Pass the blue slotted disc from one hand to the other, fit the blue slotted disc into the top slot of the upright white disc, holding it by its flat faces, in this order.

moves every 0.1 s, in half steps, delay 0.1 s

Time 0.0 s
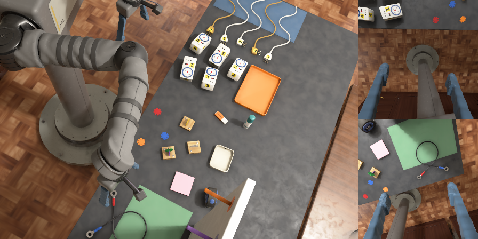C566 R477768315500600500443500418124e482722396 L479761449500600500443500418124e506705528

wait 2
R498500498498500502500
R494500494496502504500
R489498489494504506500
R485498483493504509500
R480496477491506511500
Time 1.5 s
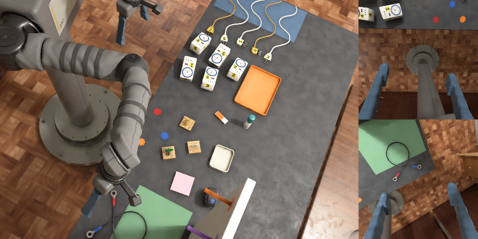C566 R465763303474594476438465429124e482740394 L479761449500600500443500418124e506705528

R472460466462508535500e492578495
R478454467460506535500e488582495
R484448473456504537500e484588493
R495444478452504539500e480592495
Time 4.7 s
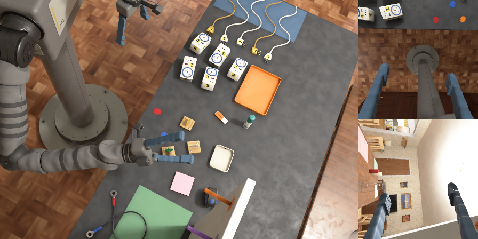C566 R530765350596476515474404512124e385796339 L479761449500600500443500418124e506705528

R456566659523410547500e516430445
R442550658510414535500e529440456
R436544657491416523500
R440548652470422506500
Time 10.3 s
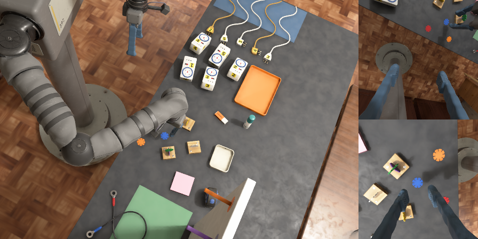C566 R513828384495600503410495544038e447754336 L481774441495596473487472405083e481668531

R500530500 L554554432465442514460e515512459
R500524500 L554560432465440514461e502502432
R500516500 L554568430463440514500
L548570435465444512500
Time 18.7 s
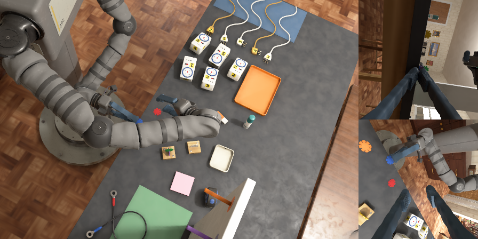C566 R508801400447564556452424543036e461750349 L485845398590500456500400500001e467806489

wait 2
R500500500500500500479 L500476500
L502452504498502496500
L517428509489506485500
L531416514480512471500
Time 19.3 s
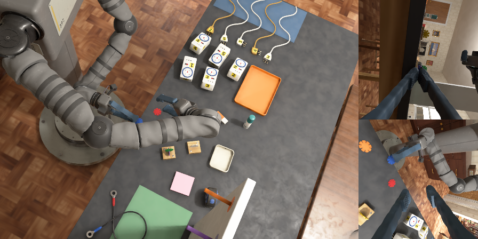C566 R508801400447564556452424543032e461750349 L485840398589499455499400501001e470804490

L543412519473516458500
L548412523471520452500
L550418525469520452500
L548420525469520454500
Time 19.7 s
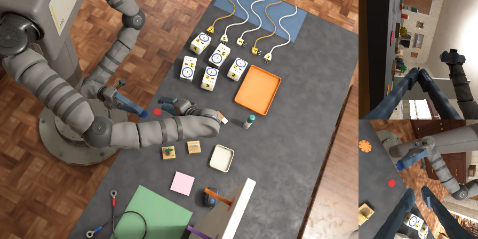C566 R508801400447564556452424543015e461750349 L491827401583475450480403515001e477801494

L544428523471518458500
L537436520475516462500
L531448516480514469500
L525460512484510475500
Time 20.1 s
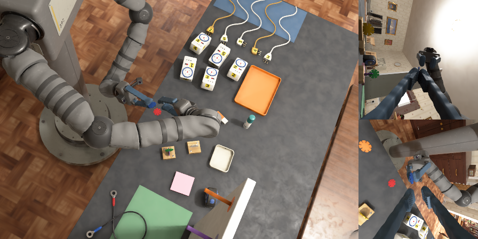C566 R508801400447564556452424543015e461750349 L500812406565444448457417536001e485795498

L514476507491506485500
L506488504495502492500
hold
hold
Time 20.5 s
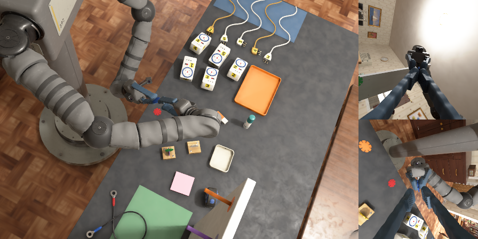C566 R508801400447564556452424543015e461750349 L502808407557436449452423542001e486794498

hold
R490508505504506498500
R483514511508510493500
R477520514509514491500
R477520518508512493500
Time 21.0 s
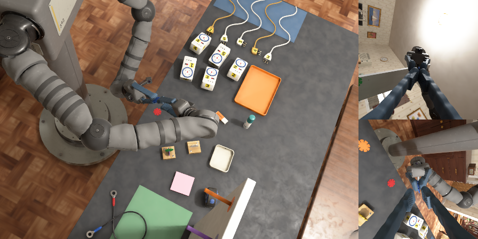C566 R507802401450564558452424543015e458752346 L502808407558436449452423542001e486794498

R481520519e469538480
R483518519
R487516517
R491512513
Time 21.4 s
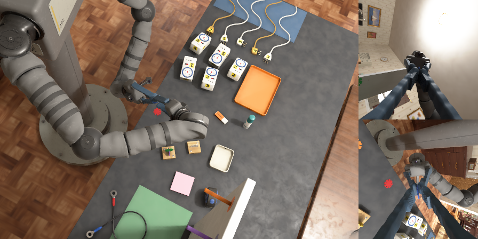C566 R503805404455564562452424543015e452758342 L502808407558436449452423542001e486794498

hold
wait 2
R500502500500500500485
hold
hold
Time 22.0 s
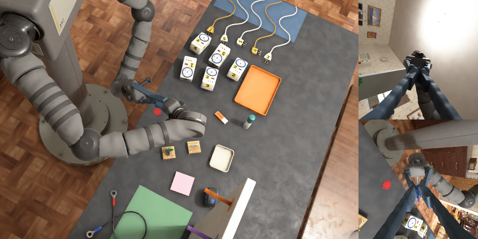C566 R502807406455564563452424543015e452760342 L502808407558436449452423542001e486794498

hold
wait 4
L500500500500500500510
L500500500500500500508
hold
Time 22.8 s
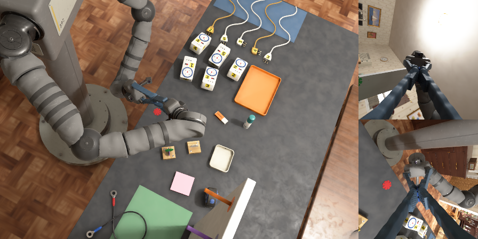C566 R502807406455564563452424543001e452760342 L502808407558436449452423542001e486794498

hold
hold
hold
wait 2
R517488481498496496500 L493510509
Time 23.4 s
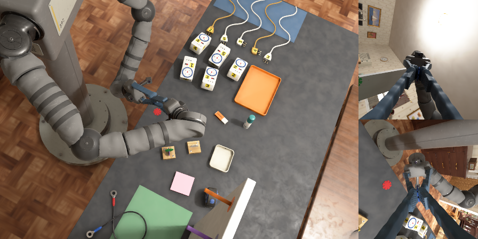C566 R502807406455564563452424543001e452760342 L502808407558436449452423542014e486794498

R534480462495488490500 L483520515
R554488444486476477500 L472534526
R564504438480464467500 L466538530e472540528
R570516435473454460500 L464540532
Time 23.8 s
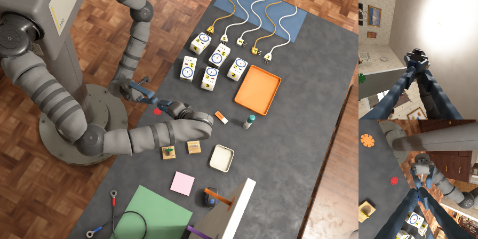C566 R510805398455572554439432540001e457752346 L498813410558436449452423542014e483798501

R574520433471450458500 L468538528
R576522433471450456500 L472530524
R578522431471450456500 L477524520
R580524433471450456500 L487516513
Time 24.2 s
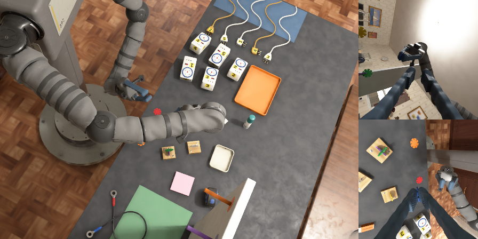C566 R523809386464589528414456528001e465743352 L493819415558436449452423542014e479803504

R580524433471450456500
R578530435471450456500 L498502500
R572540439473452458500
R563554450478458463500
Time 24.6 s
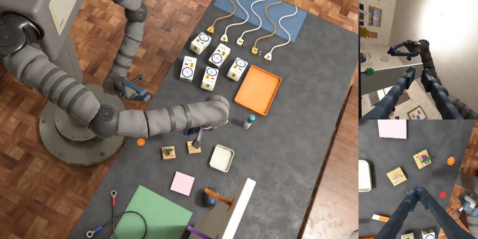C566 R536814374483598504402483505001e466741354 L492819416558436449452423542014e478804505

R551566459482466469500
R538566469486474475500
R527558478489480481500
R515538489493488486500
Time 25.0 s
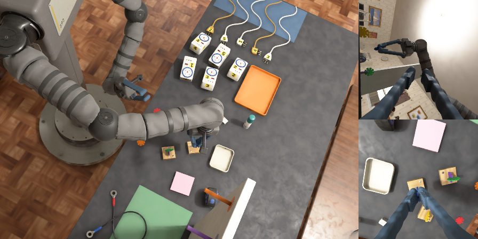C566 R543825368498600493401497488001e464746353 L492819416558436449452423542014e478804505

hold
hold
hold
R497506510
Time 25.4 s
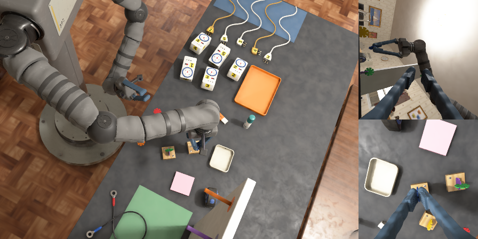C566 R544827368502600491401501485001e464747352 L492819416558436449452423542014e478804505

R495510518498500500500e502512506
R494514524496500500500
R494516524
R495516516
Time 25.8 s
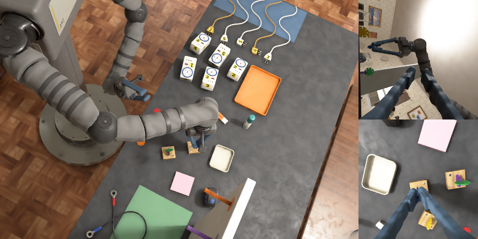C566 R543829371502599490401500485001e464749353 L492819416558436449452423542014e478804505

R499514510
R500510504
hold
hold
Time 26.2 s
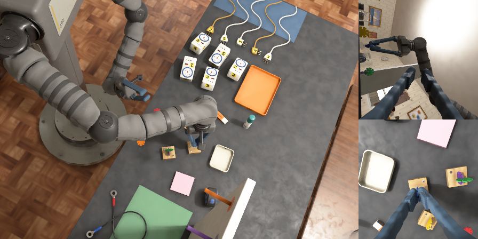C566 R543831372502599490401500485001e464750353 L492819416558436449452423542014e478804505

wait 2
R498502498
R498504498
R498506498
R500506500
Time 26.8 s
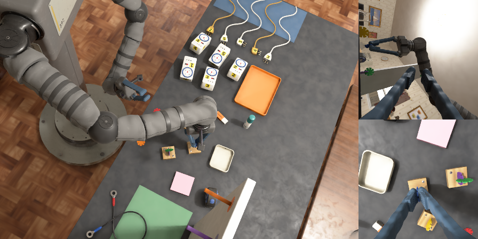C566 R543832372502599490401500485001e464751353 L492819416558436449452423542014e478804505

R500506500
R500506500
R500508500
hold
R500506500
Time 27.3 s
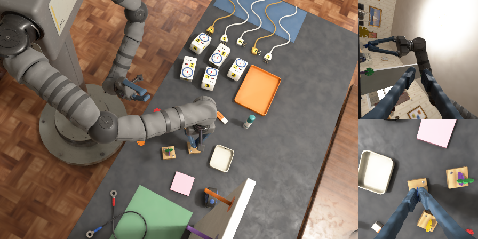C566 R543833372502599489401500485001e464751353 L492819416558436449452423542014e478804505

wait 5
R500506500
hold
hold
hold
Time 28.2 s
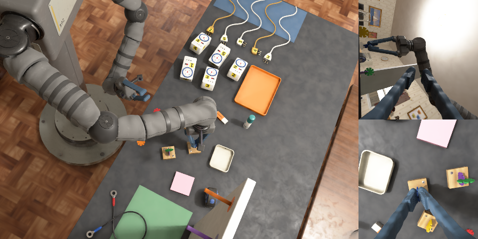C566 R543833372502599489401500485001e464751353 L492819416558436449452423542014e478804505

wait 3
R498504500
hold
R496504500
hold
hold
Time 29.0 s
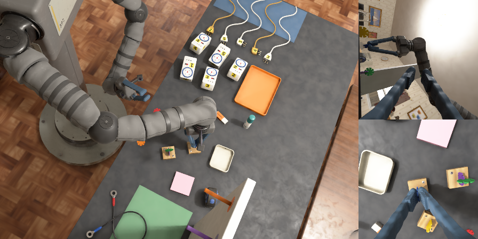C566 R543833372502599489401500485001e464751353 L492819416558436449452423542014e478804505

R498504502
R500504502
hold
hold
R500506500
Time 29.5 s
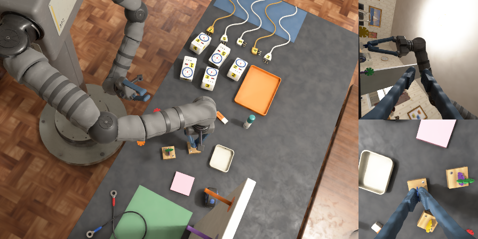C566 R543833372502599489401500486001e464751353 L492819416558436449452423542014e478804505

R500504500
hold
hold
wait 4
R498506500
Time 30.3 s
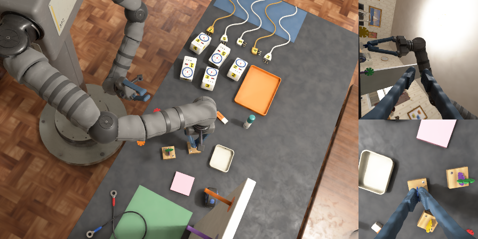C566 R543833372502599489401500485001e464751353 L492819416558436449452423542014e478804505

R498504498
hold
R500506498
R502506500
L500500500
R500504500
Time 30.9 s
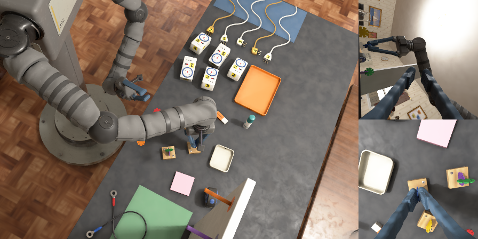C566 R543833372502599490401500486001e464751353 L492819416558436449452423542014e478804505

hold
R498504500
hold
hold
R498506500
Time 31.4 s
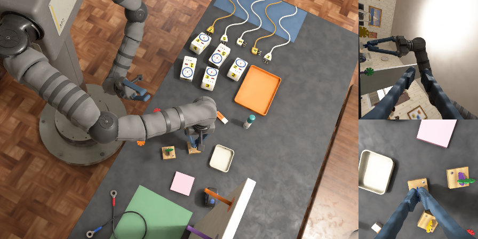C566 R543833372502599489401500485001e464751353 L492819416558436449452423542014e478804505

hold
hold
hold
R500504500
hold
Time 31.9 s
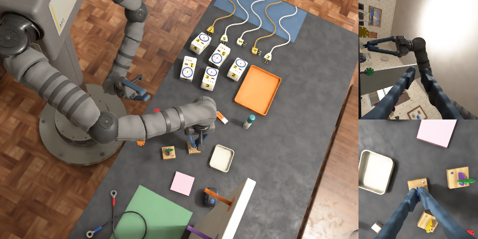C566 R543833372502599489401500485001e464751353 L492819416558436449452423542014e478804505

R502504500
hold
hold
R498504502
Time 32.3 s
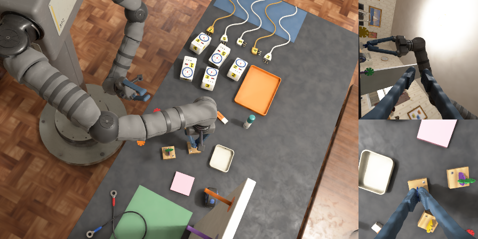C566 R543833372502599490401500486001e464751354 L492819416558436449452423542014e478804505

hold
R496504502
R496502500
R494502500
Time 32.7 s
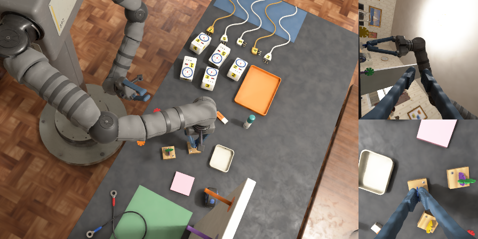C566 R543833372502599489401500486001e464751353 L492819416558436449452423542014e478804505

R496502498
hold
R498504498
R500504498
R502504498
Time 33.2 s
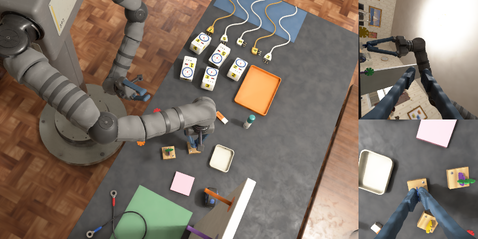C566 R543833372502599490401500485001e464752353 L492819416558436449452423542014e478804505

hold
R504506500
R502504500
hold
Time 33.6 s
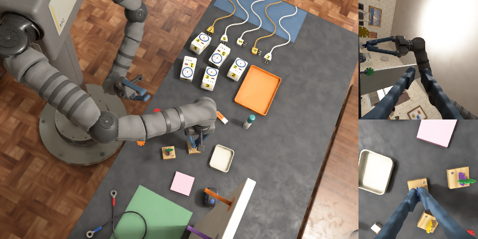C566 R543834372501599490401500486001e464752354 L492819416558436449452423542014e478804505

R498502500
hold
R498504500
hold
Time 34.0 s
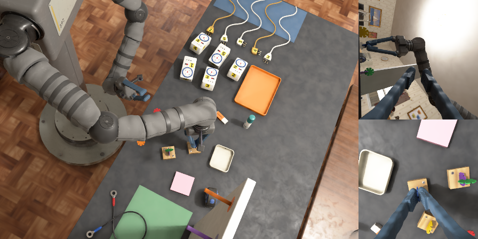C566 R543834372502599489401500485001e464752353 L492819416558436449452423542014e478804505

hold
hold
R498504500
hold
R498506500
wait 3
R498506500
hold
hold
R498508500
R498510500
R498512500
hold
R498514500
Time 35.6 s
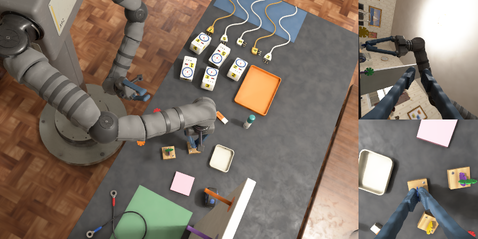C566 R543834372502599490401501485001e464752354 L492819416558436449452423542014e478804505

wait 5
R500500500500500500500
hold
hold
hold
R500500500500500500516
hold
hold
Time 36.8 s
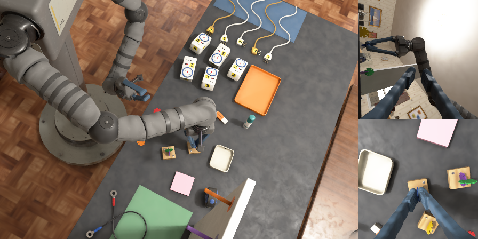C566 R543834372502599489401501485001e464752353 L492819416558436449452423542014e478804505

hold
hold
hold
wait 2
R500480502500500502500
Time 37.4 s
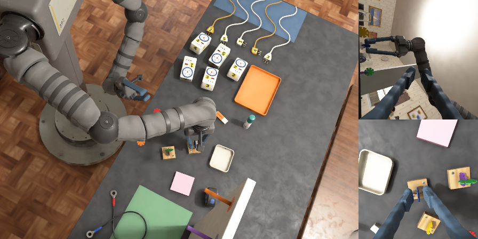C566 R543834372502599490401500485022e464752353 L492819416558436449452423542014e478804505

R498458504
R498432506
R498420504
R500422502
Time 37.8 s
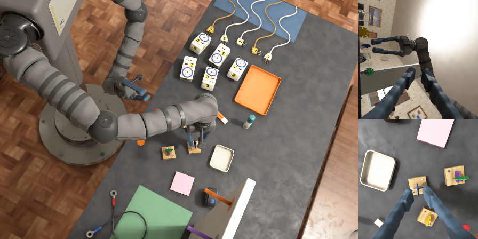C566 R543825373502599490401500485022e464746352 L492819416558436449452423542014e478804505

R500434502
R500460502
hold
R500496500
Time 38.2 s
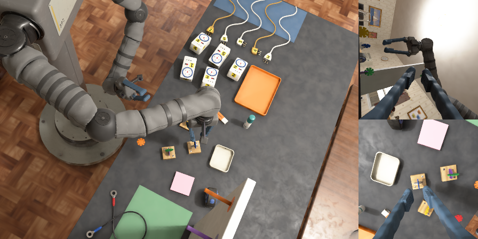C566 R543816373502599489401500485022e464741351 L492819416558436449452423542014e478804505

hold
hold
hold
hold
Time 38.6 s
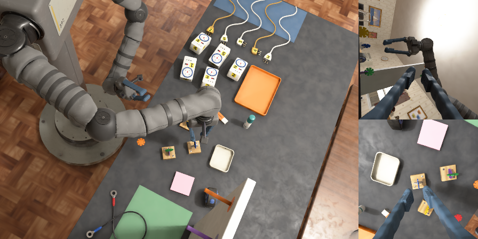C566 R543816373501599490401500485022e464741351 L492819416558436449452423542014e478804505

hold
hold
hold
hold
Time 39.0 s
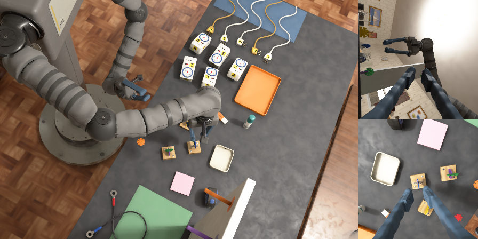C566 R543816373501599490401500485022e464741351 L492819416558436449452423542014e478804505

done
